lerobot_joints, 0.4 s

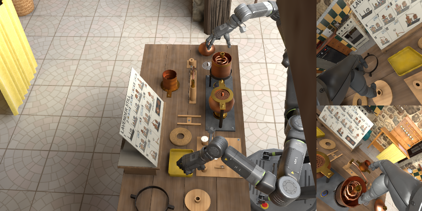R joints 136 61 -95 111 96 -76 34, 478 -233 318, 3 1 -100, 95 32 3, 96, tips 15 -9 124, 24 102 125, 6 103 126, -10 40 66, -21 39 59. L joints 99 85 -73 106 75 -75 33, 483 467 196, 0 -1 -100, -98 -21 0, 34, tips 16 -11 115, 16 -76 108, 6 -44 75, -10 -40 66, -22 -39 59. Torso joints 187. Base. Camera 316 1339 1636, 21 -63 -75, -96 -26 -5
{"right_j1.pos": 136.5, "right_j2.pos": 61.4, "right_j3.pos": -95.2, "right_j4.pos": 111.0, "right_j5.pos": 96.1, "right_j6.pos": -76.3, "right_j7.pos": 33.8, "right_grip.pos": 100, "right_thumb_x.pos": 15.0, "right_thumb_y.pos": -9.0, "right_thumb_z.pos": 124.0, "right_index_x.pos": 23.7, "right_index_y.pos": 102.1, "right_index_z.pos": 125.3, "right_middle_x.pos": 6.4, "right_middle_y.pos": 102.8, "right_middle_z.pos": 125.7, "right_ring_x.pos": -9.6, "right_ring_y.pos": 40.2, "right_ring_z.pos": 65.6, "right_little_x.pos": -21.0, "right_little_y.pos": 38.5, "right_little_z.pos": 59.5, "left_j1.pos": 98.9, "left_j2.pos": 85.3, "left_j3.pos": -72.6, "left_j4.pos": 106.0, "left_j5.pos": 75.4, "left_j6.pos": -75.3, "left_j7.pos": 33.1, "left_grip.pos": 35, "left_thumb_x.pos": 15.7, "left_thumb_y.pos": -11.2, "left_thumb_z.pos": 115.3, "left_index_x.pos": 16.0, "left_index_y.pos": -75.9, "left_index_z.pos": 108.2, "left_middle_x.pos": 6.3, "left_middle_y.pos": -43.6, "left_middle_z.pos": 74.6, "left_ring_x.pos": -9.8, "left_ring_y.pos": -39.9, "left_ring_z.pos": 65.8, "left_little_x.pos": -21.7, "left_little_y.pos": -39.0, "left_little_z.pos": 59.0, "t1.pos": 187.0, "forward.pos": 0.0, "left.pos": 0.0, "turn_left.pos": 0.0}

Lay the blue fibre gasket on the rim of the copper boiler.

{"right_j1.pos": 136.2, "right_j2.pos": 60.8, "right_j3.pos": -94.8, "right_j4.pos": 109.5, "right_j5.pos": 96.9, "right_j6.pos": -76.2, "right_j7.pos": 32.0, "right_grip.pos": 100, "right_thumb_x.pos": 15.1, "right_thumb_y.pos": -12.8, "right_thumb_z.pos": 123.3, "right_index_x.pos": 23.7, "right_index_y.pos": 106.1, "right_index_z.pos": 124.3, "right_middle_x.pos": 6.4, "right_middle_y.pos": 106.7, "right_middle_z.pos": 125.6, "right_ring_x.pos": -9.6, "right_ring_y.pos": 40.2, "right_ring_z.pos": 65.7, "right_little_x.pos": -20.7, "right_little_y.pos": 38.6, "right_little_z.pos": 59.5, "left_j1.pos": 98.8, "left_j2.pos": 86.0, "left_j3.pos": -71.8, "left_j4.pos": 102.8, "left_j5.pos": 76.6, "left_j6.pos": -75.0, "left_j7.pos": 29.1, "left_grip.pos": 18, "left_thumb_x.pos": 16.2, "left_thumb_y.pos": -22.2, "left_thumb_z.pos": 106.3, "left_index_x.pos": 18.1, "left_index_y.pos": -64.4, "left_index_z.pos": 106.6, "left_middle_x.pos": 6.1, "left_middle_y.pos": -43.2, "left_middle_z.pos": 73.9, "left_ring_x.pos": -9.8, "left_ring_y.pos": -39.9, "left_ring_z.pos": 64.8, "left_little_x.pos": -21.5, "left_little_y.pos": -39.1, "left_little_z.pos": 59.1, "t1.pos": 186.9, "forward.pos": 0.0, "left.pos": 0.0, "turn_left.pos": 0.0}
